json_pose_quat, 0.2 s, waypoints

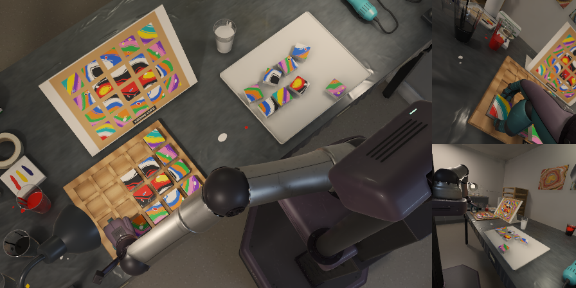R 260 599 30, 0 -1 -100, 99 13 0, 45, tips 15 16 124, 24 76 126, 6 77 125, -10 43 56, -22 42 51. Base. Camera -64 463 1448, 29 -17 -94, -51 -86 0
{"arm": {"position": [0.260, 0.599, 0.030], "rotation": [0.001, 0.660, 0.751, -0.002], "gripper": 0.045, "thumb": [0.015, 0.016, 0.124], "index": [0.024, 0.076, 0.126], "middle": [0.006, 0.077, 0.125], "ring": [-0.010, 0.043, 0.056], "little": [-0.022, 0.042, 0.051]}, "base": [0.000, 0.000, 0.000]}

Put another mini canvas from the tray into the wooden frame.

{"arm": {"position": [0.260, 0.599, 0.029], "gripper": 0.046, "thumb": [0.015, 0.014, 0.124], "index": [0.024, 0.078, 0.126], "middle": [0.006, 0.079, 0.125]}}
